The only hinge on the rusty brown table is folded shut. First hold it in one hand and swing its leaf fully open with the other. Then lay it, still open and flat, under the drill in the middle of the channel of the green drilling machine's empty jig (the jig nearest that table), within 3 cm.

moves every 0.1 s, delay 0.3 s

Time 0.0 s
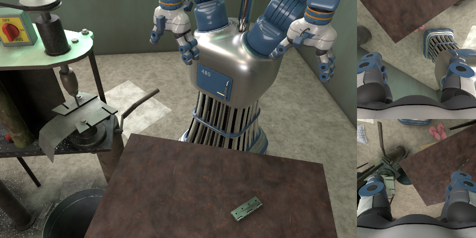C545 R498596419500600500576500435114t500428616i515570617m485570617e503536496 L582596399500600500424500565115t500572616i515429617m485429617e618522464

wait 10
Re504499500
Re511496499
Re515495498
Re516496498
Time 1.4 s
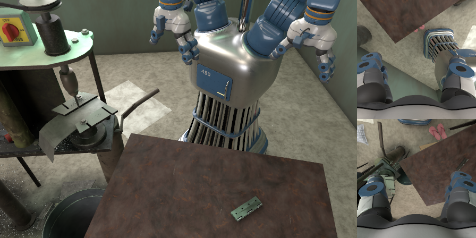C545 R498596419500600500576500435114t500428616i515570617m485570617e503536496 L582596399500600500424500565115t500572616i515429617m485429617e618522464

Re516497498
Re516497497
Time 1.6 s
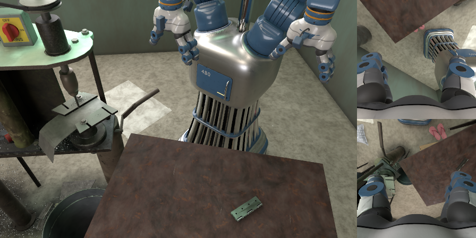C545 R498597419500600500576500435114t500428616i515570617m485570617e505536496 L582596399500600500424500565115t500572616i515429617m485429617e618522464

Re517497497
R501500501t500501500i500498500m500498500e516498497 L500500500500501500500t500499500i500502500m500502500
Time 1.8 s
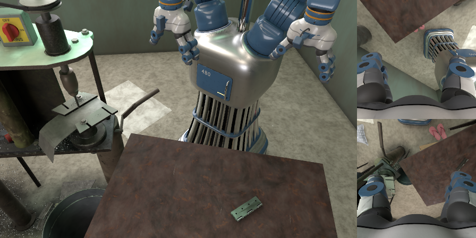C545 R498596419500600500576500435114t500428616i515570617m485570617e508535495 L582597399500600500424500565115t500572616i515429617m485429617e618522464

R506503500497500495500t500507500i500492500m500492500e506497503 L498504497500508500500t500492500i500508500m500508500
R512508499493501489500t500512500i500488500m500488500 L496508492500517500500t500488500i500512500m500512500
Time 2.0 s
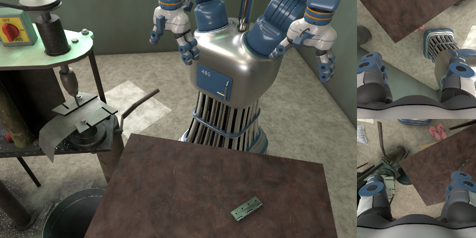C545 R498596419500600500576500435114t500428616i515570617m485570617e512534495 L582596399500600500424500565115t500572616i515429617m485429617e618522464

R518513499490501483500t500511499i500489499m500489499 L493513487500526500500t500489500i500511500m500511500
R523516498488501479500t500510499i500490499m500490499 L492516483500532500500t500490499i500510499m500510499
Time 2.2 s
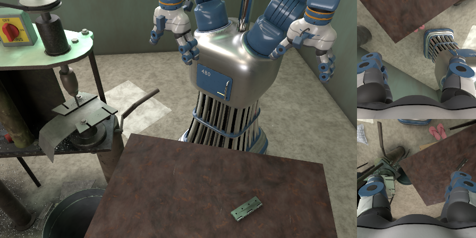C545 R498596419500600500576500435114t500429616i515570618m485570618e515533494 L582597398500600500424500565115t500572616i515430617m485430617e618522464

R525516498486501477500t500511500i500489500m500489500 L492517482500534500500t500489500i500511500m500511500
R525517498486502477500t500512500i500488500m500488500 L491517482500535500500t500489500i500511500m500511500
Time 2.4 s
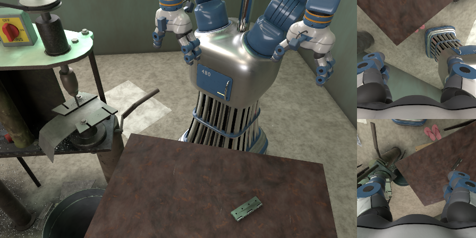C545 R500598419508600495576491435106t500434617i515563618m485563618e514532496 L581598397500600500433500574106t500565617i515437618m485437618e617522462

R524518499488505477500t500512500i500488500m500488500 L491517483499535500500t500489497i500512497m500512497
R523519500490507476500t500511500i500488500m500488500 L491517483499535501500t500489495i500511495m500511495
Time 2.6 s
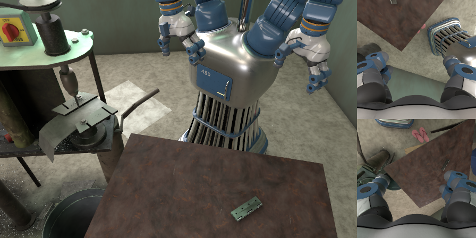C545 R505602418523596486572473436093t500441616i515557617m485557617e510531499 L579602393500600500452500588094t500559616i515443618m485443618e614523458

R522519502493509476500t500512500i500488500m500488500 L491517482500535500500t500488493i500512493m500512493
R520520503496511476500t500512500i500488500m500488500 L491517482500535500500t500487494i500512494m500512494
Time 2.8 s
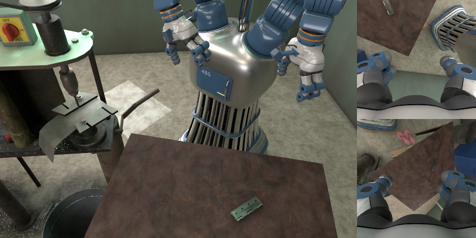C545 R511606418539589476565455439081t500447616i515551618m485551618e505531502 L577606389500600501477500597081t500553616i515449618m485449618e611524453

R516520504499513477500t500512500i500488500m500488500e476514499 L491518483500536500500t500490497i500507498m500507498
R514519505501513477500t500513500i500487500m500487500e476516499 L492518483500535500500t500495498i500504499m500504499
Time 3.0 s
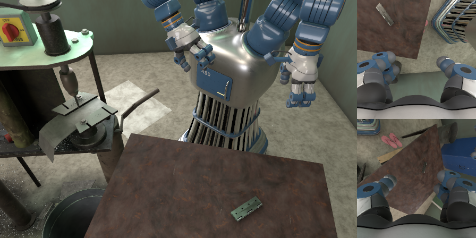C545 R516610418552579467553440440068t500454616i515544617m485544617e499532504 L575610385500600500503500600067t500546614i515456615m485456615e608525449

R513516505501512476500t500513500i500487500m500487500e473520498 L492517483500535500500t500501499i500500499m500500499
R510513504500512476500t500513500i500487500m500487500 L491517483500535501500t500497499i500502499m500502499
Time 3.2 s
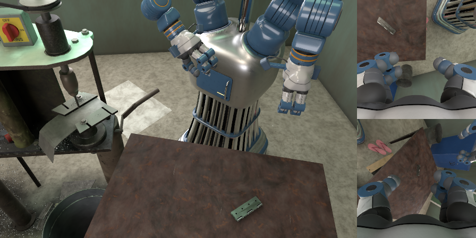C545 R520614418562567460536430439055t500460616i515538618m485538618e494535504 L573613381500600500529500596054t500539610i515463611m485463611e605528444

R508510503499511476500t500507497i500494498m500494498 L491517482499535501500i500503499m500503499
R508509503499511476500t500502499i500497499m500497499 L492517482499535500500t500497499i500503499m500503499
